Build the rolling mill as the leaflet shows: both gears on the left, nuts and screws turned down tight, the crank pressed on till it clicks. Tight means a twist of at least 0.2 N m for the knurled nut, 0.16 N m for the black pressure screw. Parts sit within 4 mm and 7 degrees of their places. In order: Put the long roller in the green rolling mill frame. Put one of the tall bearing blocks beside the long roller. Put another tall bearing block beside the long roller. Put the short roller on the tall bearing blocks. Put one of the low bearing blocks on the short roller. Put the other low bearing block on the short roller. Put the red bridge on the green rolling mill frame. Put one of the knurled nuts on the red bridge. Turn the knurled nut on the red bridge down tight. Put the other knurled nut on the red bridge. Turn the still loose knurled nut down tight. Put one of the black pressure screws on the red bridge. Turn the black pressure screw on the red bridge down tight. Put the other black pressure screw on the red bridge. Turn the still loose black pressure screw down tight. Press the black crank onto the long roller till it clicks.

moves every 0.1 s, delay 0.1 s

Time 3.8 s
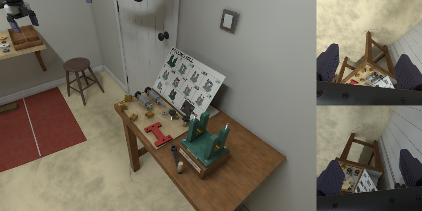C542 R398579586500600500541500591094e471558560 L330591499500600500541500591094e348544419

R500521500e500521500 L500521500e500521500
R500525500e501523499 L500525500e501523500
R500528500e501523498 L500528500e502524500
R500526500e501522499 L501526500e501523500
R500522500e500522500 L500522500e500522500
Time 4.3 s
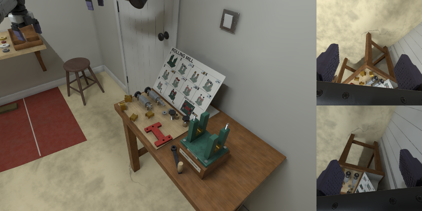C542 R398591586500600500541500591094e472569559 L330603499500600500541500591094e348555419

R500520500e500521500 L500520500e500521500
R500520500e500521500 L500520500e500521500
R500521500e500521500 L500521500e500521500
R500521500e500521500 L500522500e500521500
R500520500e500521501 L500520500e500521500
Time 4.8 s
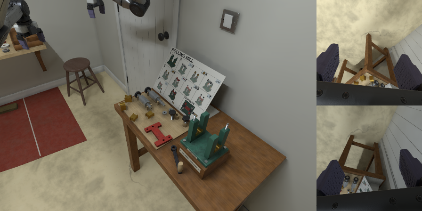C542 R398602586500600500541500591094e472580559 L330614499500600500541500591094e348566419

R500520500e500521501 L500520500e499521500
R500522500e500522500 L500521500e500522500
R500521500e500522500 L500521500e500522500
R500522500e500522500 L500522500e500522500
R500521500e500522500 L500521500e499521500
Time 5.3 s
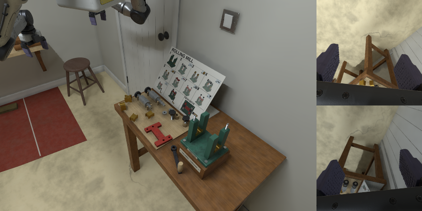C542 R398613586500600500541500591094e472591559 L330625499500600500541500591094e348578419

R500521500e500522500 L500521500e500521500
R500518500e499521501 L500518500e499521500
R500514500e499519502 L500514500e499518500
R500507500e499511501 L500507500e499511500
hold
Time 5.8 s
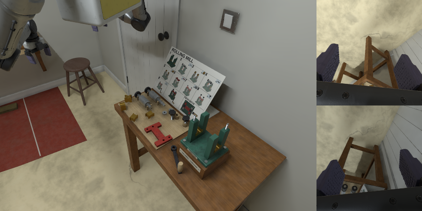C542 R398622586500600500541500591094e471601560 L330634499500600500541500591094e348587419

hold
hold
R500501500
L500501500
B500501504
B500501514
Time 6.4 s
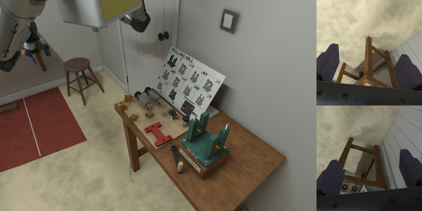C542 R398622586500600500541500591094e471601560 L330634499500600500541500591094e348587418

B500500529
B500499544
B500500557
B500500566
B500500573
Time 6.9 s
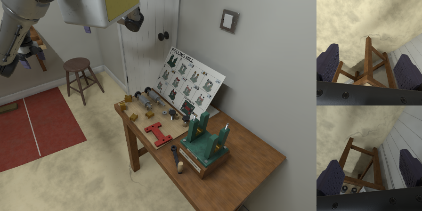C542 R380622578500600500528500596094e453601562 L325634482500600500528500596094e355587403

B500500576
B500500576
B500500573
B500500567
B500500558
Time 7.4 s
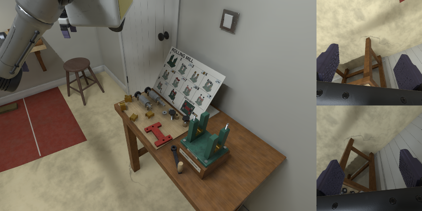C542 R350622556500600500502500600094e425601560 L322634449500600500502500600094e372587381

B500500546
B500500532
B500500517
hold
hold
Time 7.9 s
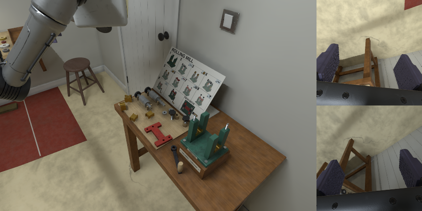C542 R338622543500600500489500599094e414601558 L324634433500600500489500599094e380587374

hold
hold
L500499500500500500467
L503492501
L508485502500501500500
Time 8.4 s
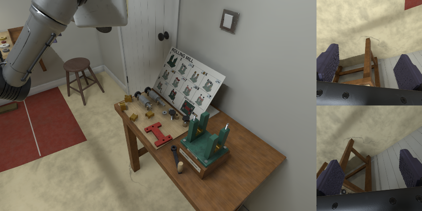C542 R338622543500600500489500599094e414601558 L324633434500600500489500599094e380587374

L524481506500502500500
L542481510500503500500
L557487514500504500500
L562494516500506500500
L564501516500511499500e520513494
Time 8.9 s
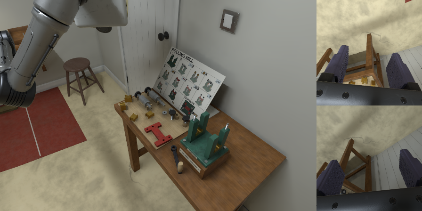C542 R338622543500600500489500599094e414601558 L346625439499600500496500600061e388592369

L564504516500515499500
L564506516499516499500
L565507517500516499500
L564508517500514499500
L563510516500513500500
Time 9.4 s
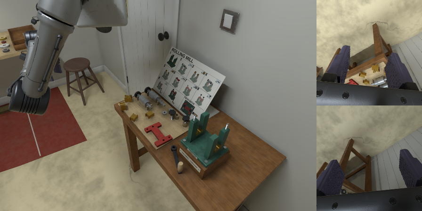C542 R338622543500600500489500599094e414601558 L379628447500600500522500598061e398598369

L563511516500512500500e520513509
L564511516500512499500e520513511
L563511515500511499500e521514514
L563512516500511500500e523514516
L563512516500511500500e524513518
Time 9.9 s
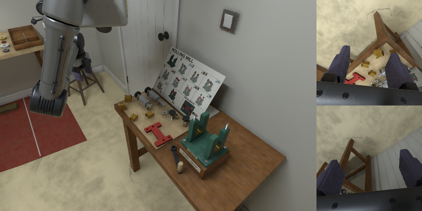C542 R338622543500600500489500599094e414601558 L412634455499600500542500591061e409606375

L562513516500511499500e525512519
L562514516500511499500e525512520
L562514516500512500500e525511522
L562514516500513500500e526510523
L562515516500514499500e526508524
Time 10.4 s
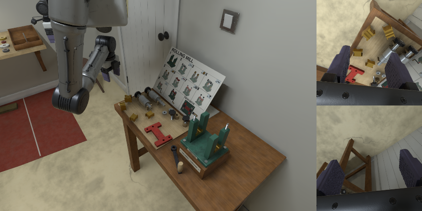C542 R338622543500600500489500599094e414601558 L444641463499600500560501580061e422612386

L562516515500515499500e526506525
L561517515500515500500e527505526
L561518515500514500500e529504526
L560520515500512499500e531502526
L558523515500508499500e534501523
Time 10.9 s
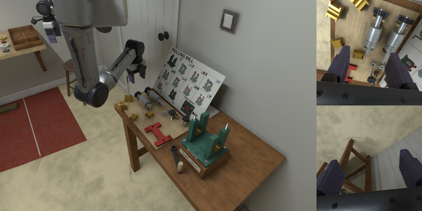C542 R338622543500600500489500599094e414601558 L476651471500600499578501562061e437614400

L553526514e535499521
L542525510501501500500e533498513
L528523507501501499500e530497503
L514518503500501499500e521499499
L506513501
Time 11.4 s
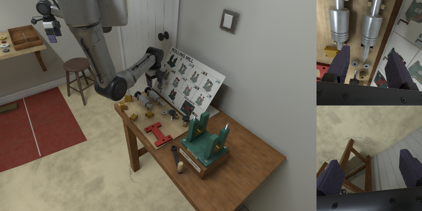C542 R338622543500600500489500599094e414601558 L495662475500600500581500559061e453613406

L501506500
hold
hold
hold
L499507500
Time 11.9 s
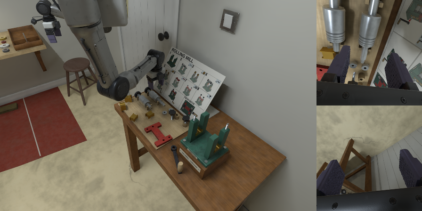C542 R338622543500600500489500599094e414601558 L496664475500600500581500559061e453613406

L498514500
L498524499500501500500
L498531499
L498534499e508498500
L499531500501500500500e511498501
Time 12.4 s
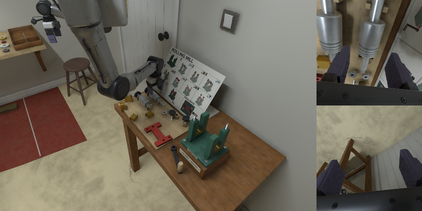C542 R338622543500600500489500599094e414601558 L494677475500600500581500558061e455613406

L501527499
L500524500
L499517501
L500511500
hold
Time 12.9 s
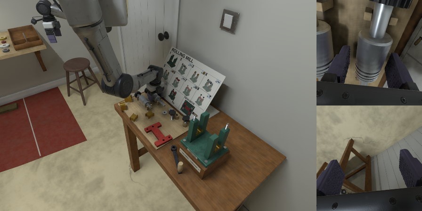C542 R338622543500600500489500599094e414601558 L495688475500600500581500558061e458612408

hold
hold
L500500500500500500460
L500500500500500500460
L500500500500500500460
hold
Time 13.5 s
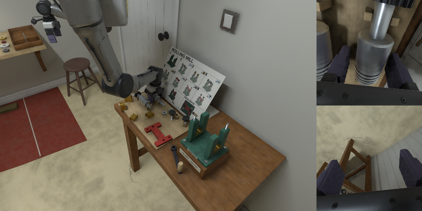C542 R338622543500600500489500599094e414601558 L495688475500600500581500558054e458612408

L500500500500500500460
L500500500500500500460
L500500500500500500490
L500500500500500500490
L500500500500500500490
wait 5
L500492500
L500481500
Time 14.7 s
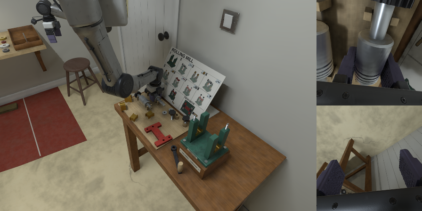C542 R338622543500600500489500599094e414601558 L495688475500600500581500558042e458612408

L502462498e496502487
L505447494e496502482
L510436486e500502478
L515436477e508500473
L520443467e522496464
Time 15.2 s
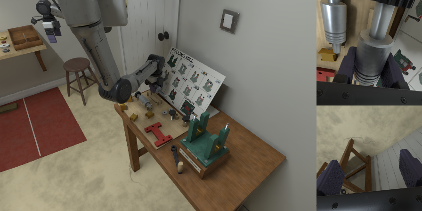C542 R338622543500600500489500599094e414601558 L497662469500600500581500558042e457613398

L525451460e538490454
L528457455e551482445
L530461451e556473440
L530466448e549467440
L531470446e538464443
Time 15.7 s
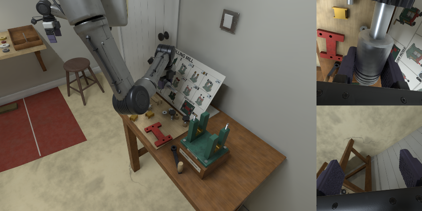C542 R338622543500600500489500599094e414601558 L511642446500600500581500558042e480603370

L532474445e524466448
L533476445e520463449
L533479444e514463452
L533480443500500500500
L532482443
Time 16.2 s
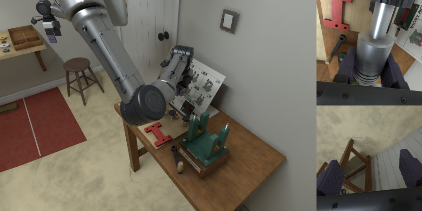C542 R338622543500600500489500599094e414601558 L526632417500600500581500558042e488585345

L533483443
L533486443e501464466
L533488443e500466470
L532492443
L530497446
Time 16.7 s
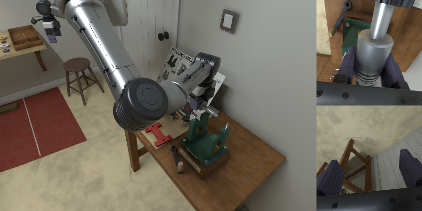C542 R338622543500600500489500599094e414601558 L543627388500600500581500559042e488569329

L524505457
L517511470
L509512485
L503509494
hold
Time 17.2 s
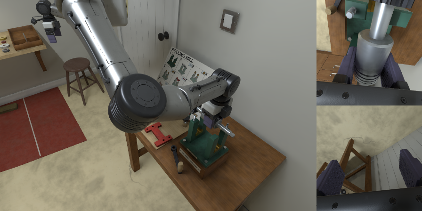C542 R338622543500600500489500599094e414601558 L550633374500600500581500558042e487566326

hold
hold
L501497500
L501498500501500501500
L501501500
L502505500
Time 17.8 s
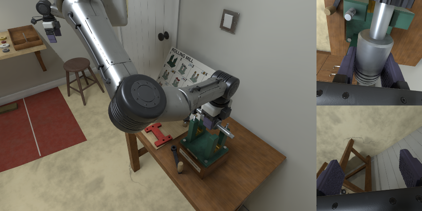C542 R338622544500600500489500599094e414601558 L550634374500600500581500558042e487567327

L502509500
L502512500
L501518500e499512508
L500524500
L499530500
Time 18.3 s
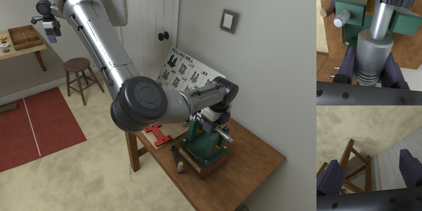C542 R338622543500600500489500599094e414601558 L551642374500600500581500558042e487572330

L500531500
L501526500
L501520500
L500513499
L500508499
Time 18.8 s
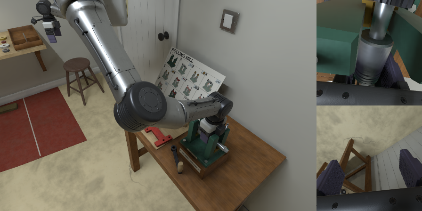C542 R338622544500600500489500599094e414601558 L551658374499600500581500558042e488577336

hold
hold
L501497500
hold
L501500500500500500514
hold
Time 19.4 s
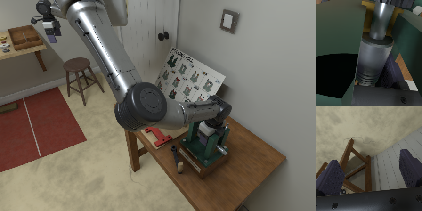C542 R338622543500600500489500599094e414601558 L551660374500600500581500558042e488578336

hold
hold
hold
hold
L498500500
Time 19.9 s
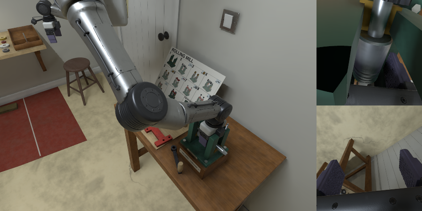C542 R338622543500600500489500599094e414601558 L551659374500600500581500558056e488578336

L499492500
L500481499
L500466499e497487487
L499454500500501500488e497483483
L495444504e497478480
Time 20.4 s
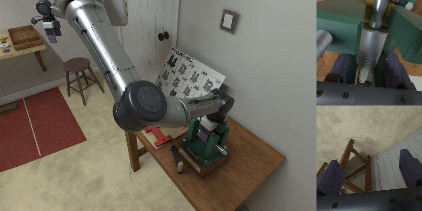C542 R338622543500600500489500599094e414601558 L551647374500600500581500558056e487573331

L489439509e497476480
L478443518500501501500e497476482
L465453527500502501500e498478485
L455470535500504501500e497488491
L449486539501505501500e495502498
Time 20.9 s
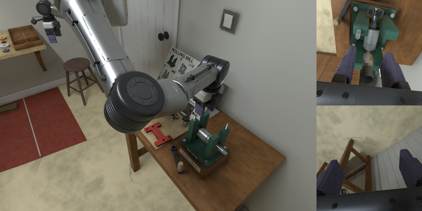C542 R338622543500600500489500599094e414601558 L538621384500600500583500555044e485562323

L446501542501505501500
L446509543500505501500
L448515542500504500500
L449520541500504500500e492534521
L449524539500504501500
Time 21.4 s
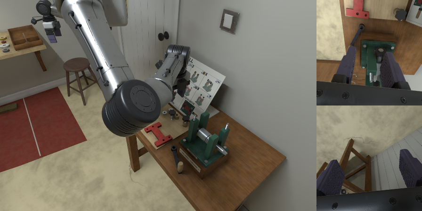C542 R338622543500600500489500599094e414601558 L511626406500600500588500548044e483574329

L449526539500504501500
L451528539500503500500
L451528539500503500500e481538532
L451529538500503500500e477537534
L452530538500504500500
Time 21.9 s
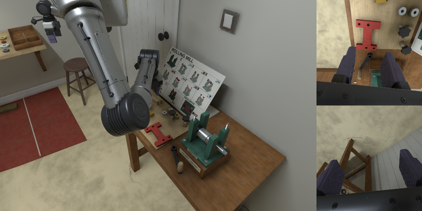C542 R338622543500600500489500599094e414601558 L485640426500600500591500542044e474593345

L453531537500504500500
L453532537500504500500
L453533536500505500500
L454535535500505500500e468522535
L457537534e469519534
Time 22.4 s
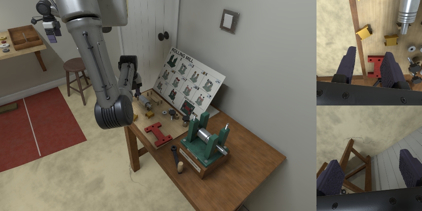C542 R338622543500600500489500599094e414601558 L461657445500600500594500535044e460607364

L460539531501501500500
L470536524
L479530516
L490521508
L496514503
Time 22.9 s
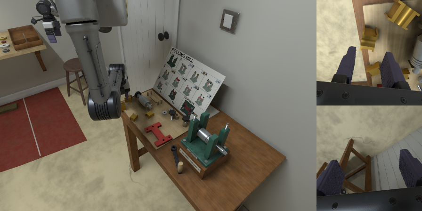C542 R338622543500600500489500599094e414601558 L447674456500600500594500534044e451612376

hold
L500502499
hold
L500500500
L500501500
L501506500500501500500
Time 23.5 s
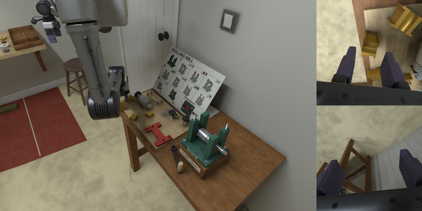C542 R338622543500600500489500599094e414601558 L447676456500600500594500534044e451612377

L501513501
L500519501
L500521500
L500517500
L500510500
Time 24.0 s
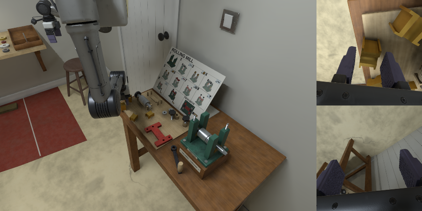C542 R338622543500600500489500599094e414601558 L447685456500600500594500533044e451612379

L500504500
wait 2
L500500500500500500460
L500500500500500500460
L500500500500500500460
hold
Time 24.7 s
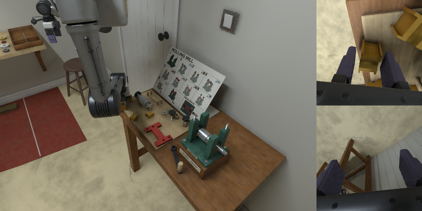C542 R338622543500600500489500599094e414601558 L447686457500600500594500533039e451613379

L500500500500500500465
hold
hold
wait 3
L501492500
L503482498499501500500e499499493
